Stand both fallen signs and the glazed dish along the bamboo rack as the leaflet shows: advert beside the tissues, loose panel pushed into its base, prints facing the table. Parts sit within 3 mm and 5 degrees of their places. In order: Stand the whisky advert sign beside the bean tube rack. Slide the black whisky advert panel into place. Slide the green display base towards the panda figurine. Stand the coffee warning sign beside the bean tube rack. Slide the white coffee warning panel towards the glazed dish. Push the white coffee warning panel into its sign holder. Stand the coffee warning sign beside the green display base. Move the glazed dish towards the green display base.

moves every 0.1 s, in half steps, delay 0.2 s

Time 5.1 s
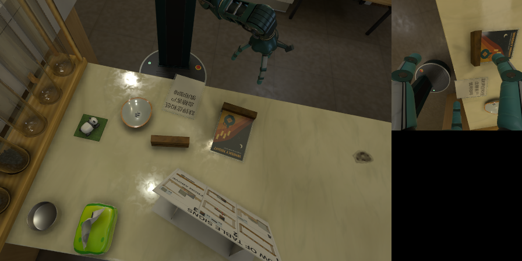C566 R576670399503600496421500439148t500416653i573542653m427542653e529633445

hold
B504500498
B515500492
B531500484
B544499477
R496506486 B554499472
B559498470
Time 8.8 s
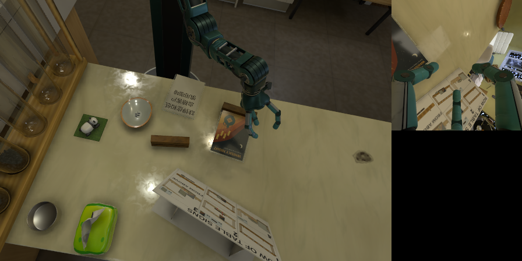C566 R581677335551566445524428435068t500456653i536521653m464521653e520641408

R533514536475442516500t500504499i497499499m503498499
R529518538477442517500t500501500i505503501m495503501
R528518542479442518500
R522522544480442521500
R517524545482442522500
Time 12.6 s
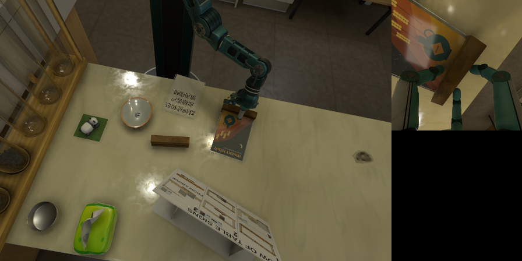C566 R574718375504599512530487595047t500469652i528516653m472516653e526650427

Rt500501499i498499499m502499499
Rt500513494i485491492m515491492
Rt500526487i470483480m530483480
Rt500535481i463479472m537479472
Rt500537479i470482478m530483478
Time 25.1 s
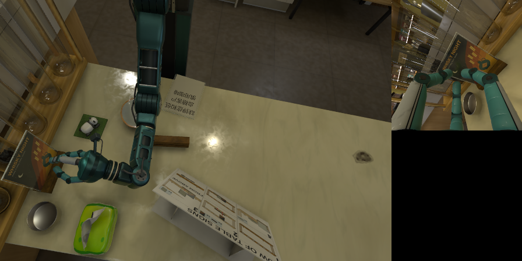C566 R411677298403520515520598496022t500481653i517510653m483510653e475675353

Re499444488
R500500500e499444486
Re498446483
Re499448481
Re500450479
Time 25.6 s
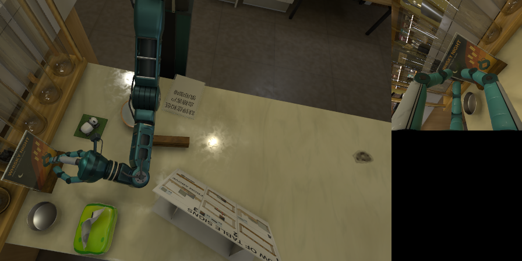C566 R411677298403520515519598496022t500481653i517510653m483510653e475661350

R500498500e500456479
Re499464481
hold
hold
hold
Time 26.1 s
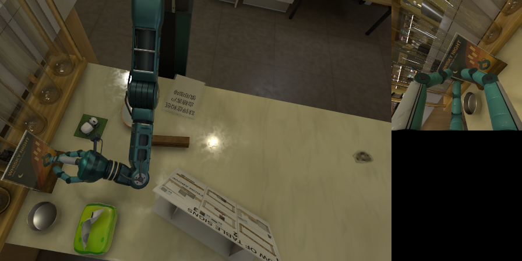C566 R411677298403520515520598496022t500481653i517510653m483510653e474650346

hold
R500502500497498496500t500499500m499501500
R500502504494496494500
R501502512490492490500
R500502518483488484500
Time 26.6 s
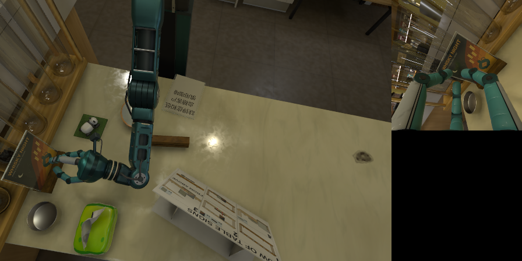C566 R411678298404524513523597494023t500480652i517510653m483510653e475654349

R498504524477484479500
R498504529473482474500
R497506530469480470500
R497506535463476467500
R496508537460474465500
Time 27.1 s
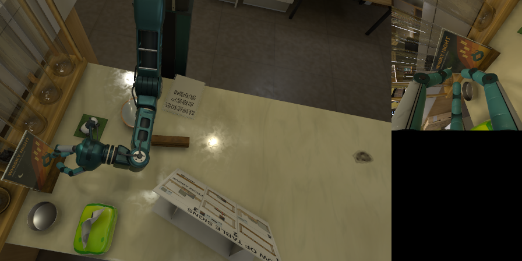C566 R411680304412547489548585478023t500480653i517510653m482510653e476671370

R497508539459474462500
R494510540459472462500
R494510540459472462500
R495512538460472460500
R497512539460474460500
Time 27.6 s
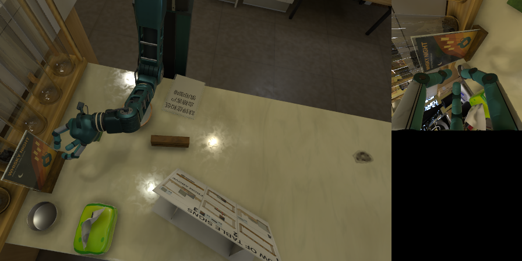C566 R411683313440562449580552469023t500480653i517510653m482510653e475680394

R496512537461476463500
R496512532464476465500
R496514529469478470500
R490516527471480473500
R472526526476484476500
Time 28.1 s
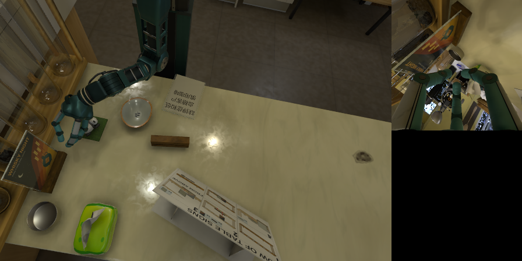C566 R410686321471556422596517476023t500480653i517510653m482510653e479682411

R450536526483488482500
R424550523490492490500
R407558521494496494500
R411554518
R432542513
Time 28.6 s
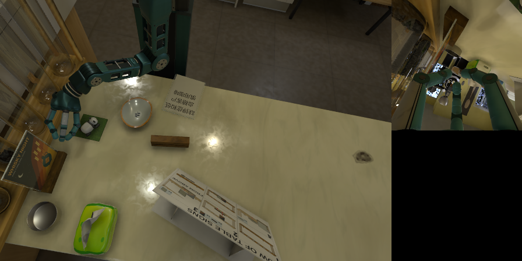C566 R393698327487547413599500485023t500480653i517510653m482510653e475682409

R462522507
hold
hold
hold
hold
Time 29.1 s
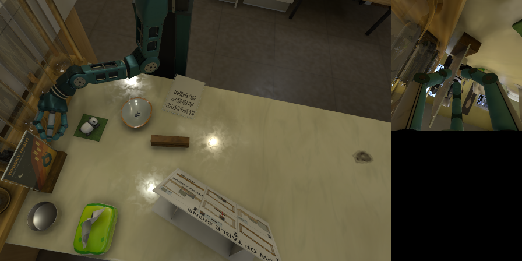C566 R386702329487547413599500485023t500480653i517510653m482510653e469681407

hold
hold
R499514477500502500500
R498526458
R495526454
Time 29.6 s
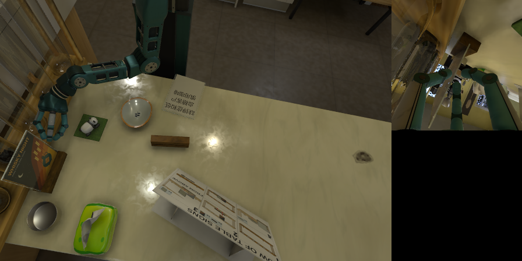C566 R386703327486547413599500484023t500480653i517510653m482510653e469681406

R493520462
R493518467
R495516470
R499510481
hold
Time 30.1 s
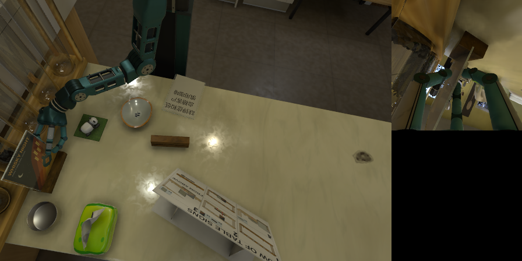C566 R385710316486547413599500484023t500480653i517510653m482510653e464680402

hold
Rt500503500i497498500m503498500
Rt500505500i495497500m505497500
Rt500505500
Rt500505500i495497500m505497500
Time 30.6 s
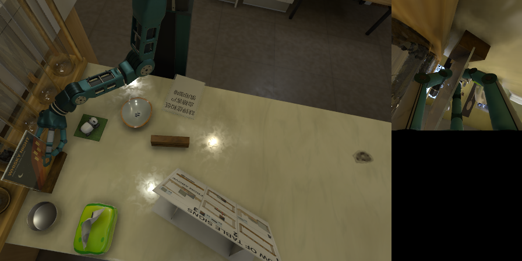C566 R385710316486547413599500484016t500484653i514508653m485508653e464680401

Rt500505500i495497500m505497500
Rt500505500i495497500m505497500
Rt500505500i499499499m505497499
R498500499t500500499m506497499
Rt500503498i496498498m503498498
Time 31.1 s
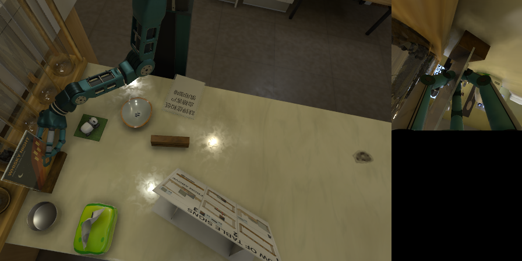C566 R385710316486547413599500484006t500489653i510506654m490506653e464680401

Rt500515492i480488488m518490488
Rt500527483i467481474m531482474
Rt500534475i463478463m537479462
Ri465479465m535479464
hold
hold
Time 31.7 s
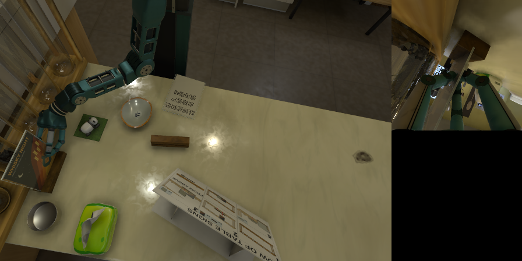C566 R384710316486547413599500484000t500490652i506503651m494503651e464680401

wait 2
R499498502
hold
Ri466479466m534479465
Ri466479466m534479465
Ri466479466m534479465
Ri466479466m534479465
R503498499499502502500i466478466m534479465
R507500499i466478466m534478465
R510500498500502500500i467478466m533478465
R511500497500502500500i467478466m533478465
R512500495500502500500i467478466m533478465
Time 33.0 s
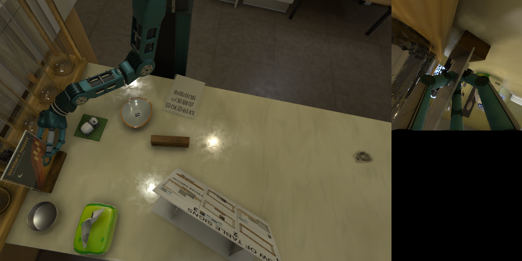C566 R385710316485547413599500483000t500490652i506503651m494503651e465680402

R511500497500502500500i467478466m533478465
R511498497500502500500t500534475i467478466m533478465
R511500497500502500500i467478466m533478465
R511500497500502500500i467477466m533478465
R508500498i467477466m533478465
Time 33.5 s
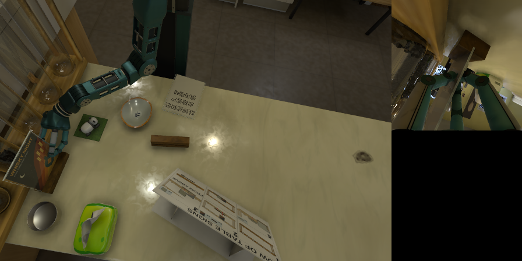C566 R388710315483547413598500481000t500490652i506503651m494503651e467680402

Ri468477467m533477466
Ri468477467m533477466
Ri468477467m532477466
Ri468477467m532477466
Rt500534474i468477467m532477466
Ri468477467m532477466
Rt500533476i464479463m535480463
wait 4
R501500498
hold
hold
R503500499500496500500
R504500497500494500500
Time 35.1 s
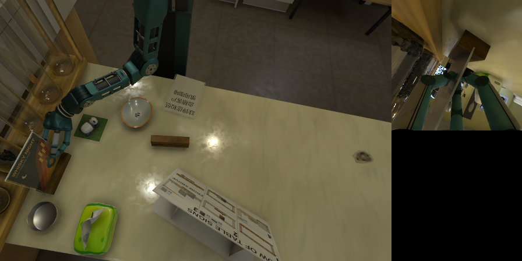C566 R389710314483547414598500480000t500490652i505503651m494503651e467681402

R503500499500494500500
hold
R500500500
hold
hold
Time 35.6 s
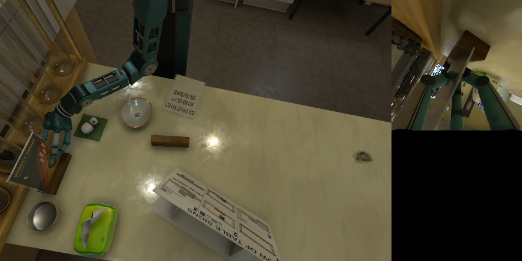C566 R389710314486547413599500484000t500489652i506503652m494503652e467681402

Rt500518490i479488485m520488485
Rt500501500i499500500m501500500
Rt500499500i501500500m499500500
Rt500499499i501501499m499500499
Rt500499499i501501499m499501499
Rt500499499i502501499m498501499
Rt500493499i509505500m491505500
Rt500492500i511506501m490506501
Rt500495500i508505501m493504501
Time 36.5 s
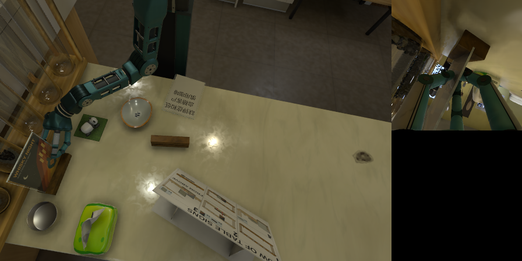C566 R390710314486547413599500484006t500486652i509505651m491505651e467681402

Rt500500501i503502501
hold
Rt500501500
hold
hold
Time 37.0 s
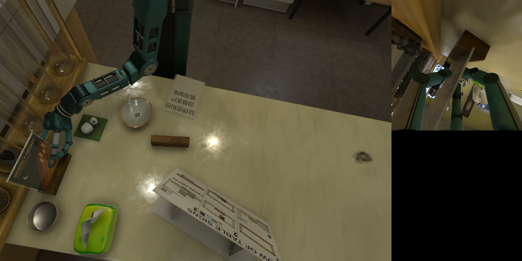C566 R389710314486547413599500484023t500481652i517510652m483510652e467680402

R505488521i499500500
R508476545t500496500i502501500m497502500
R510470566506498506500t500491500i507504500m492504500
R509472577517496511500t500486500i512507500m488507500
R506484574533492520500t500484500i515509500m486508500
R501498562542488527500t500483500i516509500m484509500
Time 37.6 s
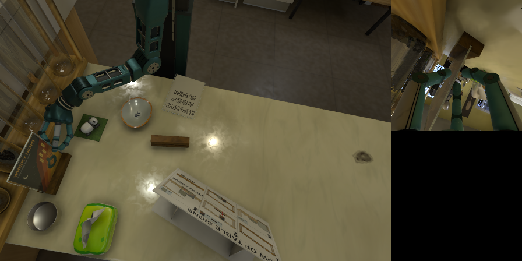C566 R391704327485551416599505485039t500471652i523513652m476514652e473682408

R498504555547486532500t500484500i516509500m485509500
R496504554546486529500
R497504548540488526500
R498504538533490520500t500498500i502501500
R499502520517494511500
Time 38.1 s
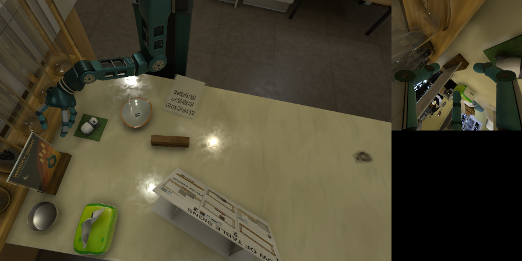C566 R390705341477574436595531502081t500451652i542525652m458524652e477682411

R499500506
hold
hold
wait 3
R501518498
R501536498502502501500
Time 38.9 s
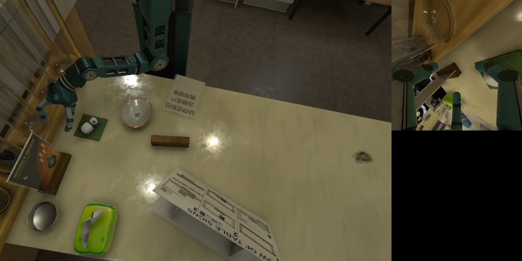C566 R390706345474578444593537509083t500450652i543525652m457525652e477682411

R501548498
R500550500
R502546501
R502534501
R510518498
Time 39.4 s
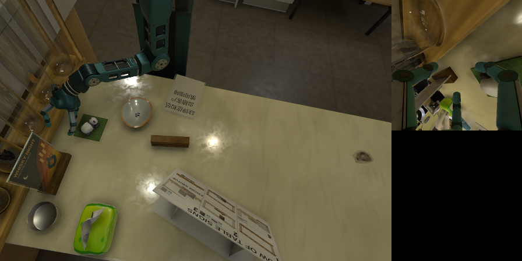C566 R390716345473579444592537508083t500450652i543525652m457525652e479682412

R518506496
R525502495
R528500494
R530500495
R531500494
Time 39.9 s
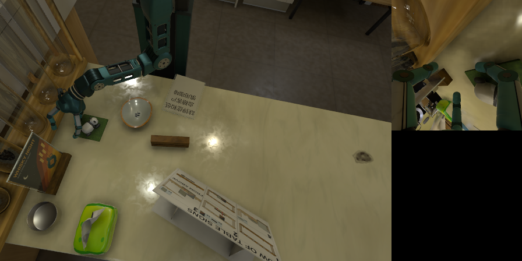C566 R394719344473579444592537508083t500450652i543525652m457525652e482682414

R525502495
R518500496i501501500
R511500497
hold
hold
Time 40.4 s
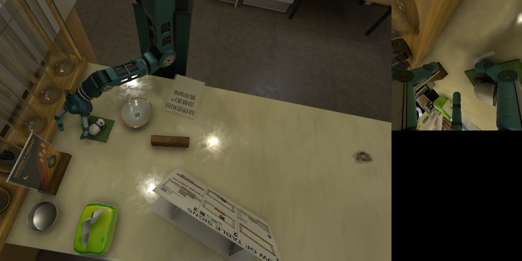C566 R401719343473579444592537508083t500450652i543525652m457525652e485682417

hold
Ri502501500
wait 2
R497474501
R497444501500498500500t500503500i498499500m502499500
R507416499504494500500t500505500i496498500m504498500
R526412498508486502500t500505500
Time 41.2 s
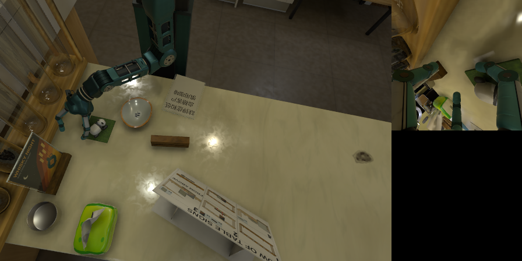C566 R400716343473579444592537508084t500450652i544526652m457525652e485682416

R567440493514472503500t500505500i496498500m504498500
R606478488523458503500t500505500i496498500m504498500
R627498486527450505500i496498500m504498500
R632502486528448506500t500503500i496498500m504498500
R632502486528448503500t500509498i488493498m511493498
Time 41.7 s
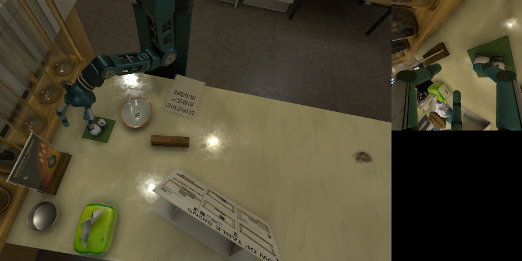C566 R421701342485586452584537540069t500458653i538522652m463521652e488681421

R630502486528448503500t500501500i498499500m502499500
R631502484528448503500t500497501m498501501
R631502484528448503500t500495501i505503501m495503501
R631502484528448503500
R633502485528448503500
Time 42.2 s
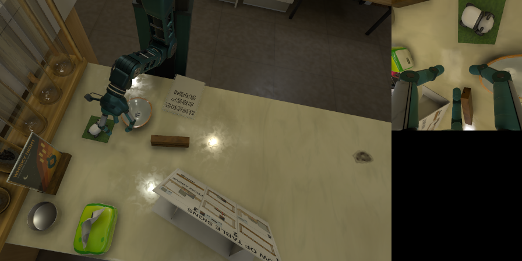C566 R452702339497595469558527577062t500460653i534520652m466519652e483681426

R634502483528448503500
R629502483528450503500
R611502487526458502500
R589502491520468501500
R551502493512480499500
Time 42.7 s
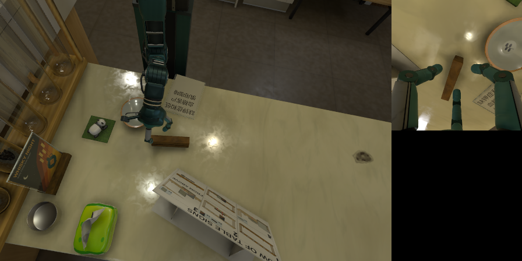C566 R488702337500600496512504599066t500459653i536521652m464521652e479682410

hold
hold
hold
R500500500
hold
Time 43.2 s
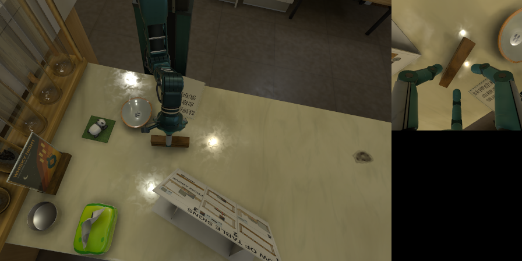C566 R495703336500600501504499600066t500459653i536521652m464521652e481682406

hold
hold
R501540503498498499500
R503576504
R503580506
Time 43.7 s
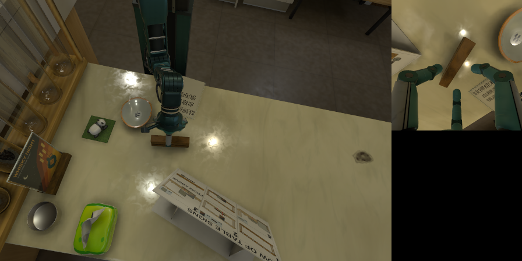C566 R495703336500600500504500600066t500459653i536521652m464521652e480682408

R503560504
R500534500
hold
R500502500
Rt500503500i498499500m502499500
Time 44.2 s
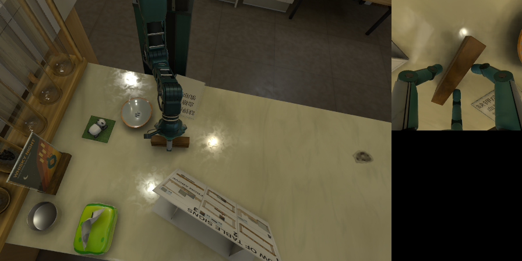C566 R495719337500600500503500600066t500459653i536521652m464521652e478682414

Rt500509500i493496500m507496500
Rt500512500i490494500m510494500
Rt500512500i490494500m510494500
Rt500512500i489494500m510494500
Rt500503500
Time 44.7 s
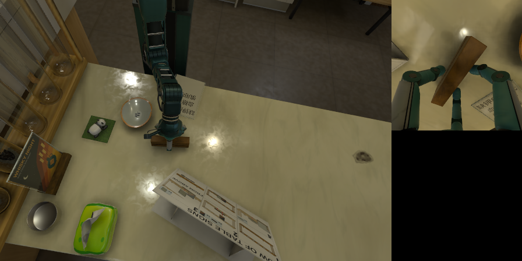C566 R495719337500600500503500600048t500469653i528516653m472516652e478682414

Rt500508496i491495496m509495496
Rt500517492i482490490m519489490
Rt500524488i477487485m523486485
Ri481488489m519488489
Rt500525489i482490489m518489489
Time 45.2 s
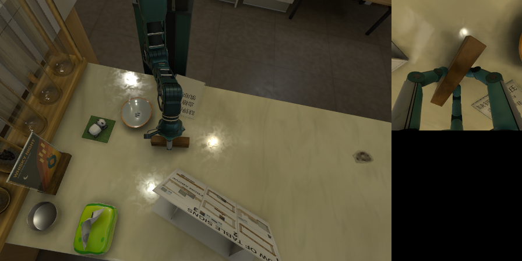C566 R495719337500600500503500600033t500470653i519511650m481511650e478682414

hold
Ri484491490
R500496500
R498478499
R493458501496502503500
R464450504494516508500
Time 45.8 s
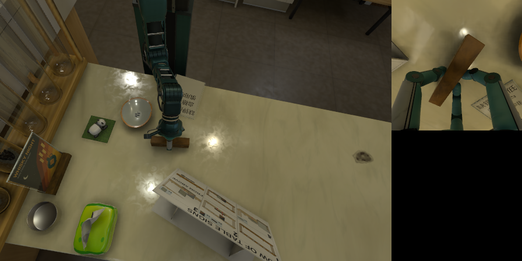C566 R495717337500600500503500600028t500468653i515509648m485509649e478682414

R434450508492530514500
R411460509490542519500
R402472509489546521500
R397478511488548523500
R395478510488548523500
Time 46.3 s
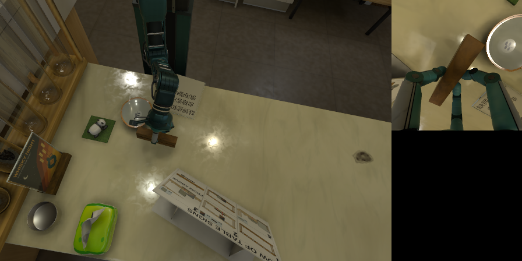C566 R475705338485599493533512594028t500468653i515509648m485509649e478682415

R396478508487548525500
R398478509489548526500
R398478509489548526500
R399478507488546523500
R413482506489540521500
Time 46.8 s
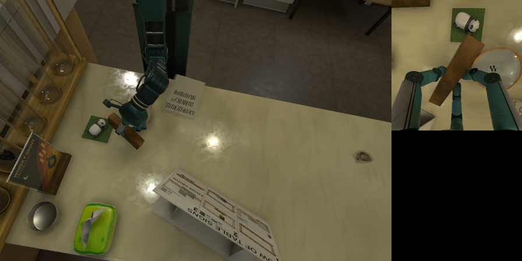C566 R450700340464593494563529572028t500468653i515509648m485509649e479682415

R434486505492532516500
R462492503496518512500
hold
hold
R500498500
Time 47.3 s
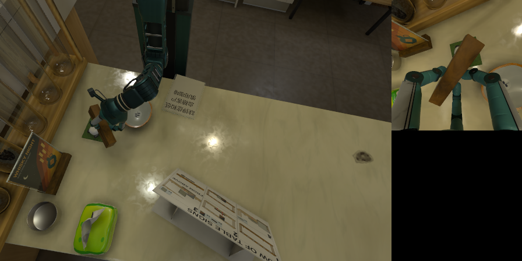C566 R435697341453588498573541554028t500468653i515509648m485509649e479682412

hold
B494500504
B483500510
B471500517
B460499522
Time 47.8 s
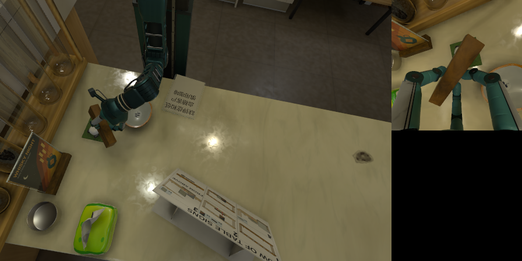C566 R437698344452588497572541556028t500468653i515509648m485509649e479682415

R502496508 B451499529
B443498533
B437498537
B434498538
B433498539
